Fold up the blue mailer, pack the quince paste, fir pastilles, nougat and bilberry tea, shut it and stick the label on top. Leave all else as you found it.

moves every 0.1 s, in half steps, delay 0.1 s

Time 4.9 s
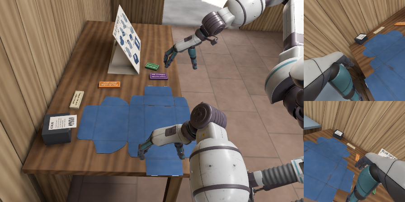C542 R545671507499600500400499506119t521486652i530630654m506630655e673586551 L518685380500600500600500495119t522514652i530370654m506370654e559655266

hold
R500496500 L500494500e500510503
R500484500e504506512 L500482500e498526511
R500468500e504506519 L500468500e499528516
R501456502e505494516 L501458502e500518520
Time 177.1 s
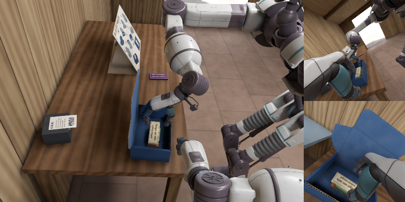C542 R516694432493600500400493507067t521514653i530602654m506602654e532620543 L537671361497593537518537409054t521479654i530405655m506405655e648615308

R506486591502462499500i500502500e523474628
R502498593500462497500e532480633
R504504592500462497500e542488636
R503504590500462497500e551490634
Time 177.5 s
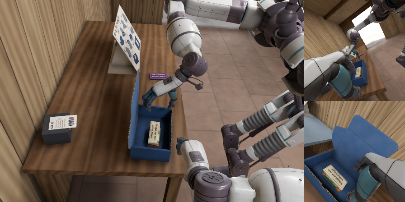C542 R518689449493600500402493481078t521509653i530607654m506607654e536613567 L537671362496593537518537409054t521479654i530405655m506405655e648616308

R503504590500462497500e559488628
R504504592500462497500e566486625
R502502593498462497500e576486621
R502504593498464497500e580484613
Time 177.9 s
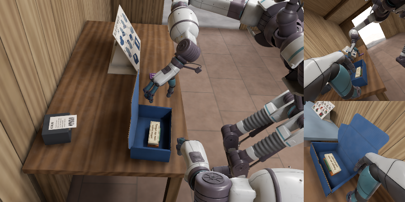C542 R519690469493600499412494454078t521509653i530607654m506607654e548610595 L537671361496593537518537409054t521479654i530405655m506405655e648615308

R503504590500464497500
R503504590500462497500
R501504592500462497500e581474582
R501504592499462496500e575466566
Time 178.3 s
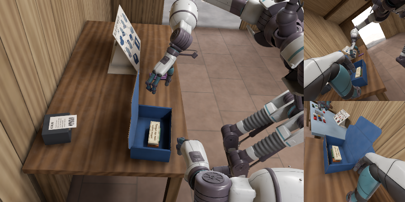C542 R520691488495600498428495431078t521509653i530607654m506607654e565607617 L537671362496593537518537409054t521479654i530405655m506405655e648616308

R502504586499464496500e567468552 Le498500501
R501504582500468497500e560478543 Le502500499
R499502578500468497500
R499502578500468497500e557516542
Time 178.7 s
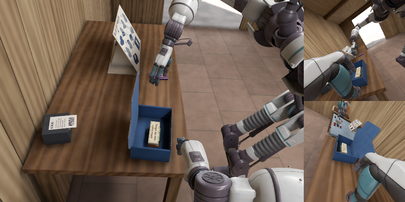C542 R520691507496600497449495414078t521509653i530607654m506607654e581601629 L537671362496593537518537409054t521479654i530405655m506405655e648615308

R498504581500466497500e556542541
R502506586500464497500
R503504590500464497500
R501502592500462497500
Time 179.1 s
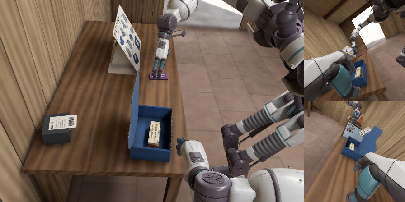C542 R521692524497600496473495404078t521509653i530607654m506607654e593607638 L537671362497593537518537409054t521479654i530405655m506405655e648616308

R503504590502462496500e529514516
R502506589502462496500e520508510
R500504573503470498500e512502506
R500504537502484496500
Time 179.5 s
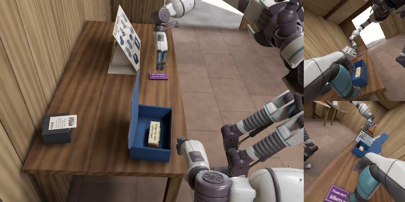C542 R521692544499600496500496400078t521509653i530607654m506607654e601612642 L537671362496593537518537409054t521479654i530405655m506405655e648615308

R500500510
hold
hold
hold
